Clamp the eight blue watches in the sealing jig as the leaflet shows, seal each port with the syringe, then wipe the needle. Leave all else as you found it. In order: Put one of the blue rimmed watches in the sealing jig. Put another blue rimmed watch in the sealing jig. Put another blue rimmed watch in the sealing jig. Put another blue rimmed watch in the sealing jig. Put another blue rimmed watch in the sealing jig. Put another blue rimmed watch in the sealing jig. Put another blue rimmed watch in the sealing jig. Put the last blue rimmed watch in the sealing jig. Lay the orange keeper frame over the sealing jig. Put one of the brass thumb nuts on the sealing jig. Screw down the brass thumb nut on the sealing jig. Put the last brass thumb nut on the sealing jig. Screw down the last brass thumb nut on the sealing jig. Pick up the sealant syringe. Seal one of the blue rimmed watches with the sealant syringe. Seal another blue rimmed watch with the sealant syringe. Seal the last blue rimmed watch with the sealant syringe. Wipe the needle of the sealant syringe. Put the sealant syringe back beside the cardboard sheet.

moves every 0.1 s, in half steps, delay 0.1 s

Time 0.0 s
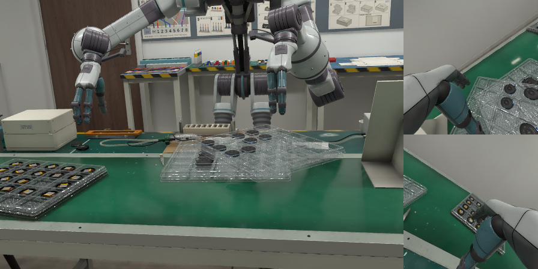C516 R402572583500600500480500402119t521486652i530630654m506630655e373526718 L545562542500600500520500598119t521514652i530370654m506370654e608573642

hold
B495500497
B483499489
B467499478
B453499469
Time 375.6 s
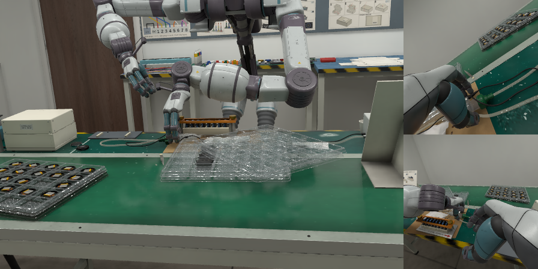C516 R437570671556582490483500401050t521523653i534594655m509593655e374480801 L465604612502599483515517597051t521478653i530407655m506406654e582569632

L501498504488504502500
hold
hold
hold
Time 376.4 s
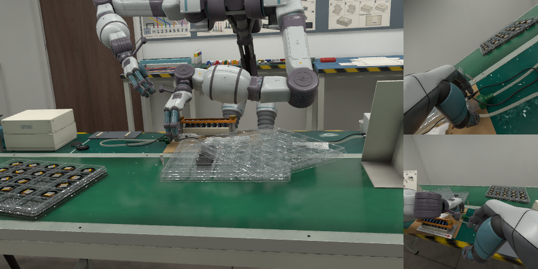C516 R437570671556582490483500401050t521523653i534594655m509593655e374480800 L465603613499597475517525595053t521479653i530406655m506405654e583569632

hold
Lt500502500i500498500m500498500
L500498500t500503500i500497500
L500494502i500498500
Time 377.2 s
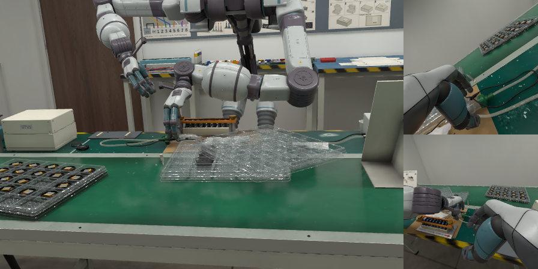C516 R437570671556582490483500401050t521523653i534594655m509593655e374480801 L465600613500598478517521596060t521482653i530402655m506401655e583568631

L502476500512498498500
L502484502508500498500
L500490500504500499500
hold
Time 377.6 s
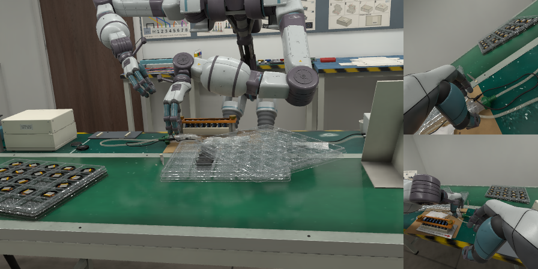C516 R437570671556582490483500401050t521523653i534594655m509593655e374480801 L465596613501599485517514597059t521482653i530403655m506402655e582567630

hold
hold
L502502502498500500500t500499500i500501500
L504504501494500501500t500495500i500503500m500502500
L507508503490500500500t500499500i500501500
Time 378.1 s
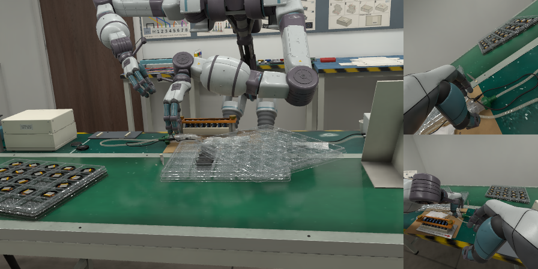C516 R437570671556582490483500401050t521523653i534594655m509593655e374480801 L465596613501599485517515598059t522481653i530403655m506402655e582567630

L507508505488500500500t500496500i500504500m500505500
L507510505490502502500i500502500m500501500
L507512503492502502500t500493499i500505499m500502499
L504514497494500501500t500499500i500501500m500501500
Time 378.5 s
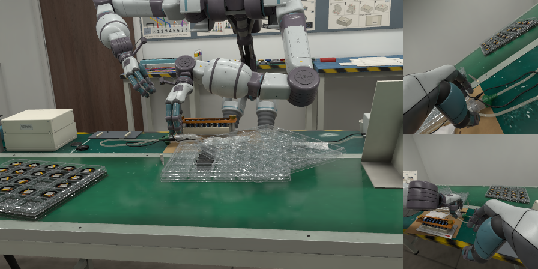C516 R437570671556582490483500401050t521523653i534594655m509593655e374480801 L467597614500598478517522596051t522477653i530406655m506406654e584568631

L501514496t500498500i500503500m500502500e504498499
L501516496t500502500i500499500
L501514496
L500514498i500499500
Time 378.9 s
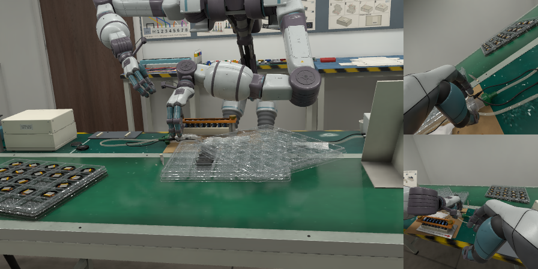C516 R437570671556582490483500401050t521523653i534594655m509593655e374480801 L467600613500597475517524595046t522475653i530409654m506408654e585568631

L500512498
L500512498
L500510498
L496506499
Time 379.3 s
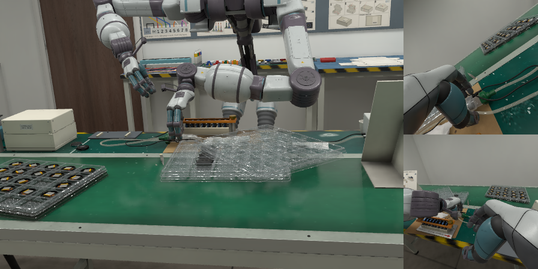C516 R437570671556582490483500401050t521523653i534594655m509593655e374480800 L467603613500597475517524596048t522476653i530407654m506408654e586569632

L492502502
L490500502
L492500502
hold
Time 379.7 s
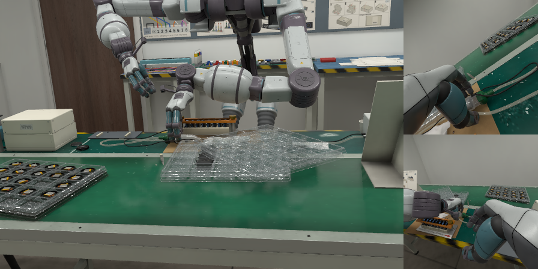C516 R437570671556582490483500401050t521523653i534594655m509593655e374480800 L466603613500597475517524596048t522476653i530407654m506408654e585569632

hold
hold
L500496500t500501500i500500501m500499500
L498490502t500502500i500498501m500498500
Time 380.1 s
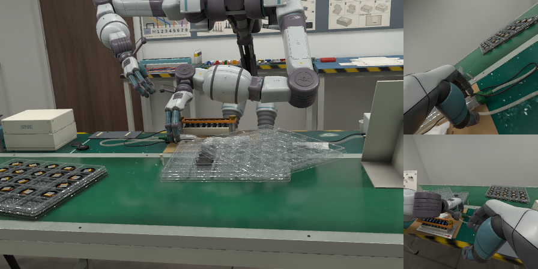C516 R437570671556582490483500401050t521523653i534594655m509593655e374480800 L466603613500597475517524596048t522476653i530407654m506408654e584569632

L499480504i500498500
L500468508t500500501i500500499m499500500e492488489
L496456511502500500500t500499500e485486487
L487450515504500499500t500498500i500502500m500501500e473488489
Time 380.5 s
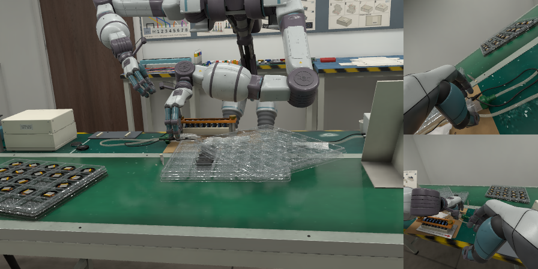C516 R437570671556582490483500401050t521523653i534594655m509593655e374480800 L466599614500597475517524596052t521478653i530406655m506406654e583568631

L465460518512498500500t500496500i500504500m500504500e451494498
L443476520520496500500t500497500i500501500m500501500e430500508
L425490522525496501500t500499500i500501500m500501500e417504515
L421498523527496501500t500498500i500503500m500503500e416506519
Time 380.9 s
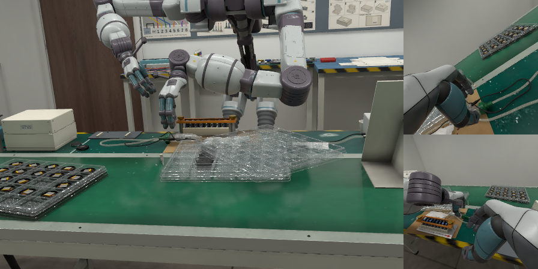C516 R437570671556582490483500401050t521523653i534594655m509593655e374480801 L459591617500599483516516597045t522474653i530409654m506409654e574567631

L434500518522496499500t500496500i500504500m500505500e430504519
L456500513515498501500i500504500m500505500e452500514
L479498506506498501500t500496500i500504500m500505500
L494500501502500502500t500496500i500504500m500504500
